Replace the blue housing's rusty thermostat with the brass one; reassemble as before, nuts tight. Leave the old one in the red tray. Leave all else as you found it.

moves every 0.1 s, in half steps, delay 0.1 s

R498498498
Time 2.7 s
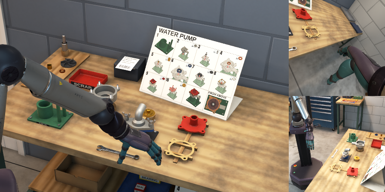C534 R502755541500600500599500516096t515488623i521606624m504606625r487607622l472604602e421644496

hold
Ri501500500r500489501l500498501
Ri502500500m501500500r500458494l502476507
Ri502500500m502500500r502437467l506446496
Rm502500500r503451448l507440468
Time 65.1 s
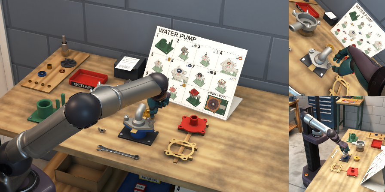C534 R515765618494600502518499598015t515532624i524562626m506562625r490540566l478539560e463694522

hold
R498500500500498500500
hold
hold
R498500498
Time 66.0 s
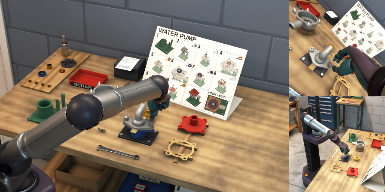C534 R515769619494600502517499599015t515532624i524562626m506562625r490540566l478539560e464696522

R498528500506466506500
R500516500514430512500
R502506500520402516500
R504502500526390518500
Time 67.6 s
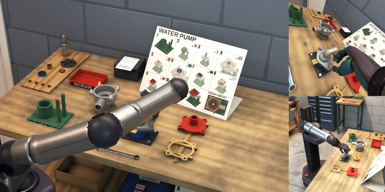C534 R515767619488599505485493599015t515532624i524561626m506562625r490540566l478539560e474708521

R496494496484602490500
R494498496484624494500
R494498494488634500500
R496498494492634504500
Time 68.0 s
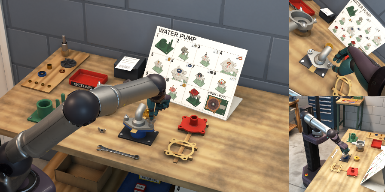C534 R514767618493600501545503589015t515532624i524561626m506562625r490540566l478539560e455687527

R498494494494632510500
R500492494494630514500e403446623
R500490496492632518500e435474608
R500490496488632516500e463494600
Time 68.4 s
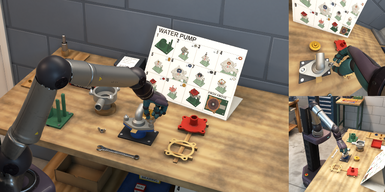C534 R514767618486599504592512537015t515532624i524561626m506562625r490540566l478539560e438676547

R498492498482636512500e487510600
R496494500478642510500
R494496502474648508500
R494498504472652502500
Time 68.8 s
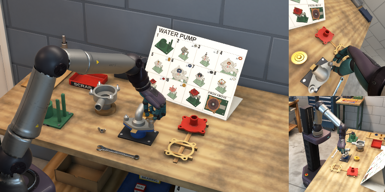C534 R514766617483598508590519461015t515532624i524561626m506562625r490540566l478539560e438678563

R490500506470652496500
R490516506476618494500
R490536504484568496500
R496542498498490502500e512508502
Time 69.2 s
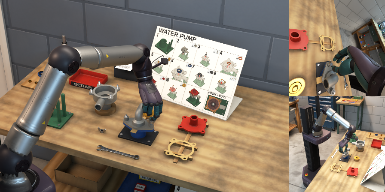C534 R513768618490599505544509411015t515532624i524561626m506562625r490540566l478539560e444688579

R502532494512422506500e492468446
R504516492520376506500
R504504494524354500500
R502502498524348494500i500500499
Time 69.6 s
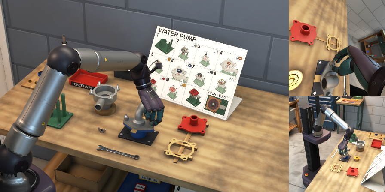C534 R514772618484598506582517445016t516531625i524562626m506562625r490540566l478539560e441682568

R500502498524350490500t498501500
R500500500520356486500
R500498500516362480500e521494390
R500498502512366476500
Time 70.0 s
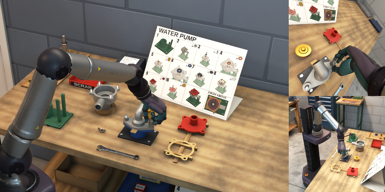C534 R514773618484599504596514524016t515531625i524563625m506562625r490540566l478539560e440677551

R500498502512370478500t498501499i499498500
R500496502510372482500e609572353
R502494504512368488500t499501499
R504492504516360494500i500497499
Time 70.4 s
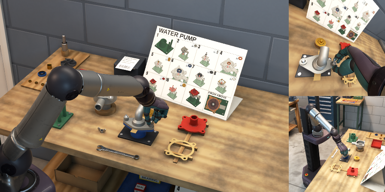C534 R514774618493600500557504582015t514532624i523563626m506562625r490540566l478539560e454685530

R506490502520368500500t500501500
R506492498522386506500t501501500
R504494496522404510500
R502498498518416514500
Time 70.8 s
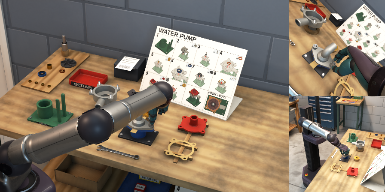C534 R515773619490599505493495600016t516531624i523561625m506562625r490540566l478539560e474710518

R502498500518420514500t499502500
R500500500520422510500
R500500500522422508500t498502500
R498500500522422510500
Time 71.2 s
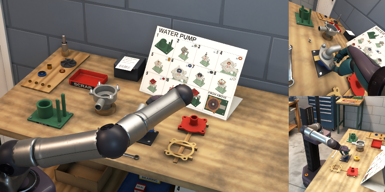C534 R515772619481598509452483586015t516532625i523562625m506562625r490540566l478539560e483726526

R498500502518438508500i500498500
R498500500510462506500
R496492498500498500500
R496482498490532496500
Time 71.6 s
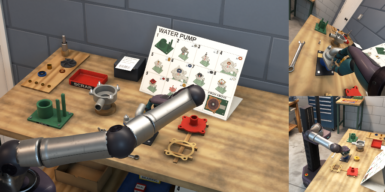C534 R515772619475596511433475570015t515532625i524562626m506562625r490540566l478539560e487732535

R496472498482558492500e474442434
R496464498478570492500t499501499
R496468498480576492500t500500499i500501500
R496478498482578490500t501499500
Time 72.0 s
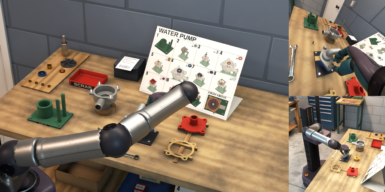C534 R515768619482598507460486590013t514533624i523560625m506562625r490540566l478539560e482721525

R494486498484578488500
R494490496484578486500
R494492498484592488500
R494496496484614492500
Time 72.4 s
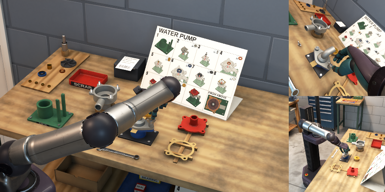C534 R515766619491600503503497600015t515532624i524561625m506562625r490540566l478539560e470704519

R494498496486630498500
R496500494490634502500
R498496494492634508500e365390627
R500492494494634512500
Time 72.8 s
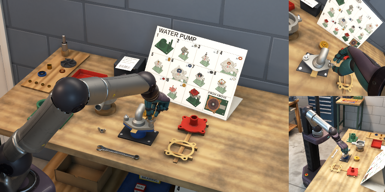C534 R514767618491600501568505573015t515532624i524561625m506562625r490540566l478539560e448681533

R500490494494636518500
R500490496490638516500e451484610
R498492498484640514500e481504604
R498494500478644510500e509522606
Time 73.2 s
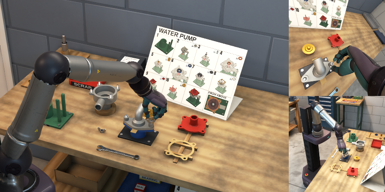C534 R514766617483598507598516506015t515532624i524561625m506562625r490540566l478539560e438676551

R496496500474650508500
R494496502472654504500
R490496504472656498500
R488498506474626494500
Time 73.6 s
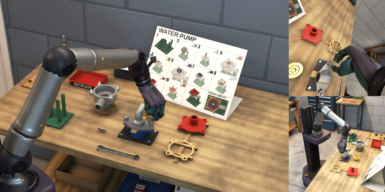C534 R514766618485599508569516429015t515532624i524561625m506562625r490540566l478539560e443683569

R490498506482580496500
hold
R496500498496512500500
hold
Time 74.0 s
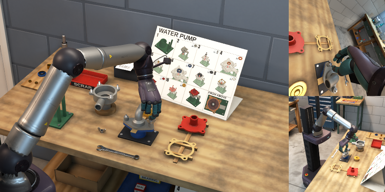C534 R513766618490599504540508409015t515532624i524561625m506562625r490540566l478539560e446689577

hold
R500522500e512510502
R500540500502492502500
R502544496508452504500
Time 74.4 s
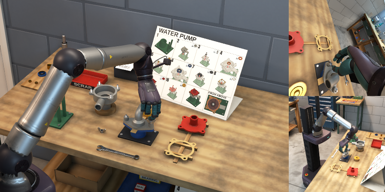C534 R513768618489599504541508409015t515532624i524561625m506562625r490540566l478539560e447690577

R504530494518404506500
R504512492524368504500
R504502494524352498500e461438388
R502500496524350492500
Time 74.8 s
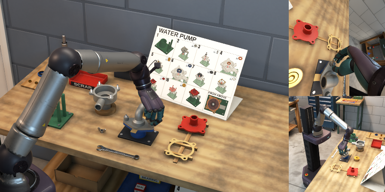C534 R513772618483598507584518450016t516531624i523562625m506562625r490540566l478539560e443682565

R502500498524352488500
R500498498520356484500
R500498500516360478500t498501500e527500386
R500498502512364476500
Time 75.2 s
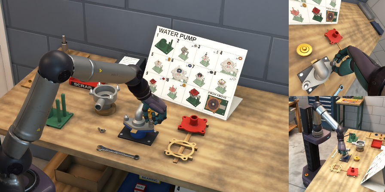C534 R514773618485599504595513529016t516531624i524563626m506562625r490540566l478539560e442677548

R500498502510366478500
R502496502510366484500e621598345
R504494502514364490500
R504490502518364498500i500498500
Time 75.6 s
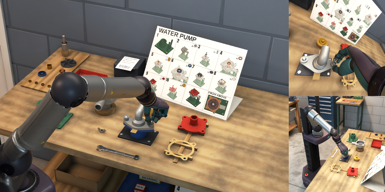C534 R514774619493600500550504586015t514532625i523563626m506562625r490540566l478539560e458690526

R506490500520376502500t501500500
R504492498522394506500
R504496498520410510500i500498499
R502500498518418514500t498502499
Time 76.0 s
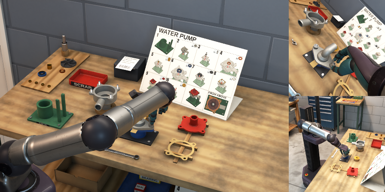C534 R515772619489599506490493599016t517530625i524562626m506562625r490540566l478539560e476715517

R500502500518420512500t498502499
R500502500520422510500t498502499
R500500500522422508500t498502499
R498500502520426510500
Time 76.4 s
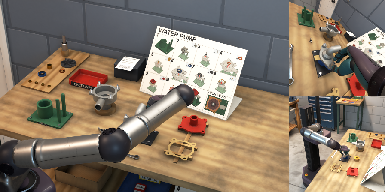C534 R515772619480598510450481584015t516532624i524562625m506562625r490540566l478539560e485729526

R498500502514444508500t498501500i500498499
R498500500508470504500t497501500e512530546
R496490498496508498500
R496478498488540494500i500498500
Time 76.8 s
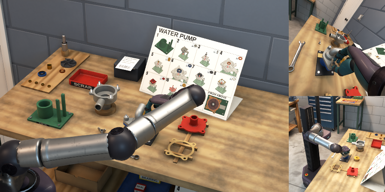C534 R515772619475596511433475570014t515532624i524562625m506562625r490540566l478539560e487735534

R496468498480564492500
R496464498478572492500i500499500
R496472498480576492500t501499500i500501500e454416430
R496482498484578488500t502499500e448414436
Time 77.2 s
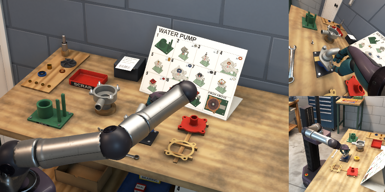C534 R515767619483598507462487592013t513533624i524560625m506562625r490540566l478539560e482723523

R494488498484578488500
R494490498484580488500i500501500
R494494496484598490500
R494496496484620494500
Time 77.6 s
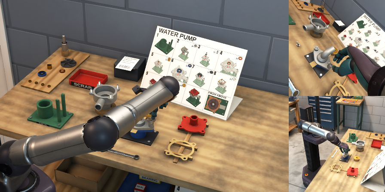C534 R515766619491600503507498600015t515532624i524562625m506562625r490540566l478539560e471706517

R494498494488634498500
R494498494490638504500
R498496494492638510500e365388637
R500492494494638516500
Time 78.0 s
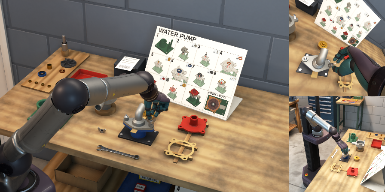C534 R514767618490600501573506569015t515532624i524562625m506562625r490540566l478539560e448681533

R500490496492640518500e431462618
R498490496488642516500e463488612
R498492498482646512500e493510610
R498494500476652510500e519530614
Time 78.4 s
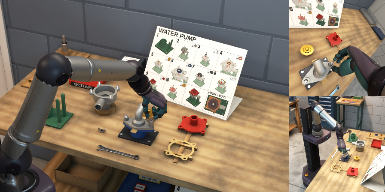C534 R514766617483598507598518497015t515532624i524562625m506562625r490540566l478539560e440677551

R496496502472654506500
R492496504470656500500
R488502506472646496500
R488522506478604494500
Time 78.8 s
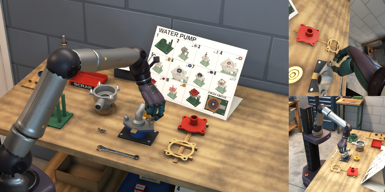C534 R514766618487599507561514422015t515532624i524562625m506562625r490540566l478539560e446685570

R492540504488546498500e530540546
R498542498502468504500e508496484
R502528494516406508500e486460434
R504512494522366504500e465440402
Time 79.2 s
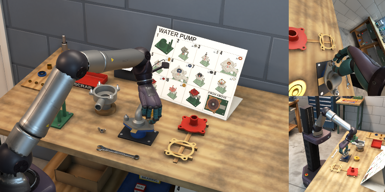C534 R513772618486599505559513421015t515532624i524562625m506562625r490540566l478539560e448687571

R502502494524350498500e459440390
R502500498524348492500
R500500498524348488500t499504499m500498499r500500499
R500500500520352482500t499509498i499496499m500496498r500500497l501500498e503486388
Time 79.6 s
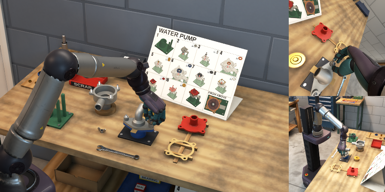C534 R514773618483598506598518492016t516532624i524563625m506562625r490540566l478539560e442678554

R500498500516358478500t500513496i499494498m500494497
R502498502512362476500t500510497i499493498m500496498r500500497l501501497e565538368
R502498502510366480500t500506499m500498500r500500497
R504496504512366484500t500503499i499495499m500500501r500500497l501500498
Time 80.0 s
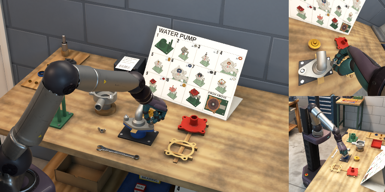C534 R514773618490600501576507564006t515537623i523561625m506556623r490540562l479540556e450682535

R504494504516362492500t500502500i500498500m500501501r500500497l500500498
R506492504518364498500t500501500i500499500m500502501r500500497l500500498
R506494502520378504500t501500500m500503501l500500498e624682437
R504496500522396508500t499500500i500501500r499501499l500501499
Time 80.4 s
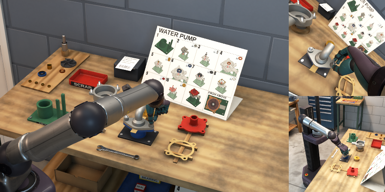C534 R514772619492600502514499599011t516534624i523560625m506558624r490540559l479540554e471707517

R504498498522410512500t498500500r499501501l500501501
R502500500520418514500t497500500m500501501r500501502l500500502
R502500500520420512500t497500500r500500503
R500500500520422510500l501499502
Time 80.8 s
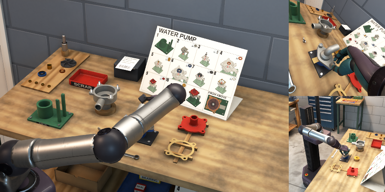C534 R515772619484598507467488594014t517532624i523562625m506560625r490541561l478540555e482726520

R500500500522422510500t499500500m500501500r500500502
R500500500522426510500r500500502l500500502
R498500500516446508500
R498498500508476504500l500500501
